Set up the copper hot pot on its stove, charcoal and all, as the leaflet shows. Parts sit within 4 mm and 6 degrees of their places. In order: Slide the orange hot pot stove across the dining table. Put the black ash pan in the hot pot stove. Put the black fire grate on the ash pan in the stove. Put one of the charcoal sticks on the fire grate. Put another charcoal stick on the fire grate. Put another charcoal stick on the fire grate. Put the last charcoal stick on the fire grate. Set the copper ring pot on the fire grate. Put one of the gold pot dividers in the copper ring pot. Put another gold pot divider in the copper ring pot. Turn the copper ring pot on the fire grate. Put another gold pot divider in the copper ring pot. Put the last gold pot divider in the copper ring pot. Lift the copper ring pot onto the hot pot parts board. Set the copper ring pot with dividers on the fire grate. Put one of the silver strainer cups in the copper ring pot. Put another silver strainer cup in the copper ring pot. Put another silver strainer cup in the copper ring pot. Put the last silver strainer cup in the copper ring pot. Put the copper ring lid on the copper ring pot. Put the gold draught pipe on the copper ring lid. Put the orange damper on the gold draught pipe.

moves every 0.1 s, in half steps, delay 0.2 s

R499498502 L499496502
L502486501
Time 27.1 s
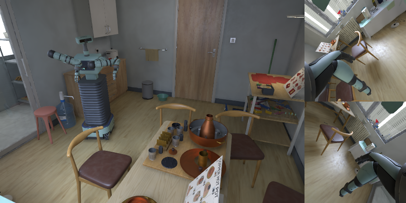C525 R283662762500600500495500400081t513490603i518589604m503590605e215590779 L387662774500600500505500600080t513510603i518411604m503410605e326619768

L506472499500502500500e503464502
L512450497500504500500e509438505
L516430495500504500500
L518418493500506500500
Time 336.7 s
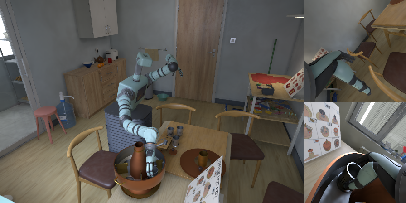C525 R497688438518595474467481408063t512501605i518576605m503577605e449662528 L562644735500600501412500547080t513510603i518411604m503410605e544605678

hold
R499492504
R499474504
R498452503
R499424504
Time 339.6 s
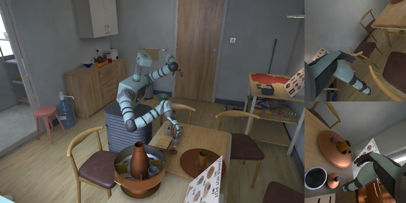C525 R536687531493595469559479422068t512499605i518579605m503580605e461676535 L563644735500600501412500547080t513510603i518411604m503410605e544605678

R505534519
R499518507
hold
hold
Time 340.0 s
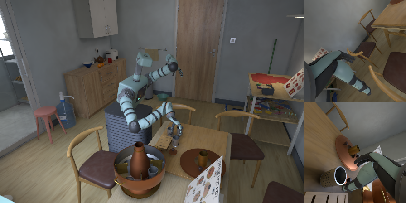C525 R539694537493594468563479425068t512499605i518579605m503580605e462680537 L562644735500600501412500547080t513510603i518411604m503410605e544605678

hold
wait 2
R498498499
hold
hold
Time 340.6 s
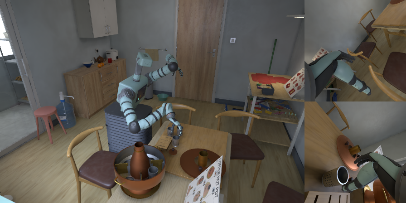C525 R539694536494595468563479425068t512499605i518579605m503580605e462680537 L562644735500600501412500547080t513510603i518411604m503410605e544605678

hold
R499510502
R500524503
R499534504499498502500
R499538504
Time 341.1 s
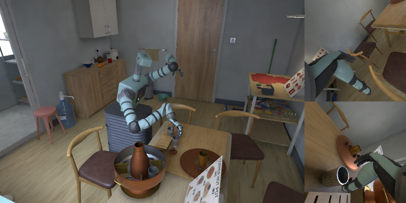C525 R539697536494594468563479425068t512499605i518579605m503580605e462681537 L562644735500600501412500547080t513510603i518411604m503410605e544605678

R499532502
R499524502
hold
R497500500
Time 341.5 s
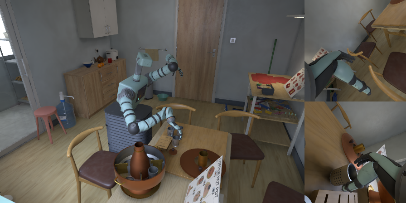C525 R539705537493594467564479426068t512499605i518579605m503580605e460683538 L562644735500600501412500547080t513510603i518411604m503410605e544605678

hold
hold
Rt500503500i500497500m500497500
Rt500505500i500495500m500495500
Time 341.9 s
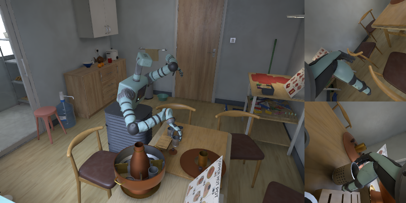C525 R539706537493594467564479426067t512499605i518579605m503579605e460683538 L562644735500600501412500547080t513510603i518411604m503410605e544605678

Ri500495500m500495500
Rt500505500i500495500m500495500
Rt500505500i500495500m500495500
Rt500505500i500495500m500495500
Rt500504500i500495500m500495500
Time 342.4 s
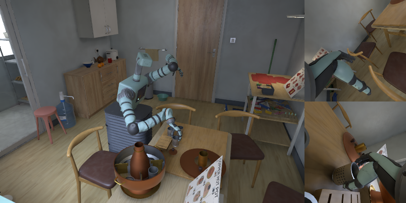C525 R539706537493594467564479426054t513505605i518572605m503573605e460683538 L562644735500600501412500547080t513510603i518411604m503410605e544605678

Rt500504500i500495500m500495500
Rt500501500i500499500m501500500
Rt500506500i500497500m500499500
Rt501512499i500494499m500498499
Rt501515499i499492499m500496499
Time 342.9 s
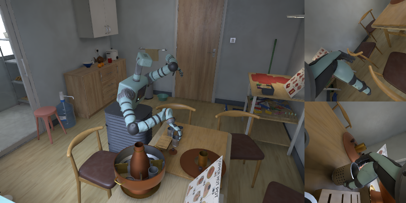C525 R539705536493594467564479426049t513507605i518569605m504570605e460683538 L562644735500600501412500547080t513510603i518411604m503410605e544605678

hold
Rt501515498i499490499m500494499
hold
Ri500490499
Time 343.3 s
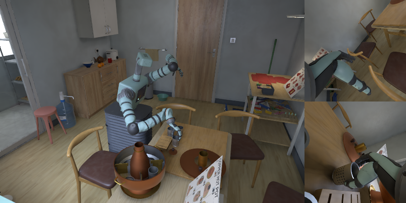C525 R539706537493594467564479426047t513509605i518568605m503569605e460683538 L562644735500600501412500547080t513510603i518411604m503410605e544605678

hold
R499492502
R499476502
R499454502
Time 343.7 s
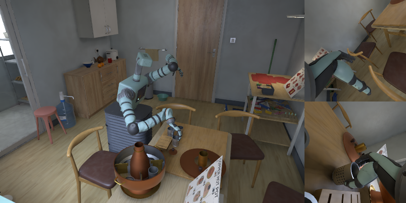C525 R539705537493594468564479426047t513509604i518568605m503569605e460683538 L562644735500600501412500547080t513510603i518411604m503410605e544605678

R494430498e515474494
R489416489e510466487
R475418468500502500500e490462480
R459430448
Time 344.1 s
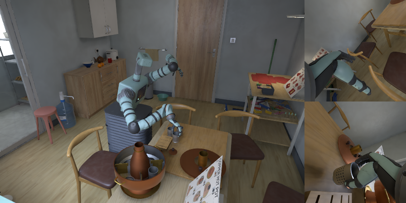C525 R537690534493594468564479426047t513509604i518568605m503569605e462678536 L563644735500600501412500547080t513510603i518411604m503410605e544605678

R449436435
R444442429
R444442426500502500500
R445442427
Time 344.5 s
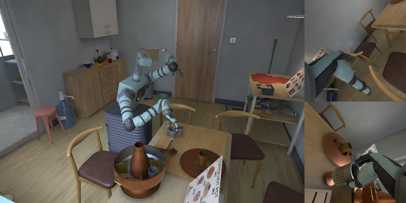C525 R528678522493594468564479426047t513509604i518568605m503569605e450669530 L562644735500600501412500547080t513510603i518411604m503410605e544605678

R444442429e452470490
R444440429
R445442427
R444442429499502502500
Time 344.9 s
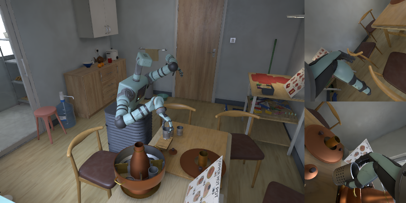C525 R516666505493595468563480425047t513509604i518568605m503569605e437661527 L562644735500600501412500547080t513510603i518411604m503410605e544605678

R444442429499504502500e476482499
R444442429e484490501
R444442429498502499500e490488500
R444442429e496484499
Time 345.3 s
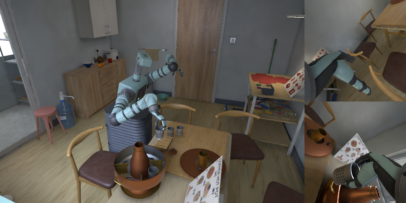C525 R504654489492595469562480424047t513509604i518568605m503569605e431657527 L562644735500600501412500547080t513510603i518411604m503410605e544605678

R446444430
R446442430499502502500
R444448429
R444456426497502500500
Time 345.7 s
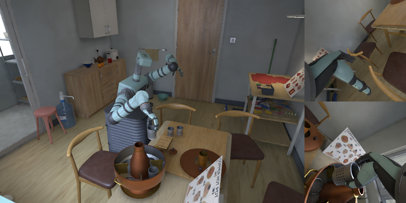C525 R492642472493595469562480424047t513509604i518568605m503569605e429652527 L562644735500600501412500547080t513510603i518411604m503410605e544605678

R440470423497504500500
R438486419
R437496418
R440504421
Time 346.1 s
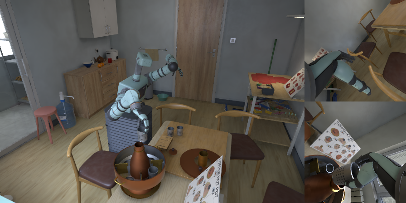C525 R479636454493595469561480423047t513509604i518568605m503569605e430645526 L562644735500600501412500547080t513510603i518411604m503410605e544605678

R447524434
R458548447t500514499m501495500
R467572457
R476588469499504502500
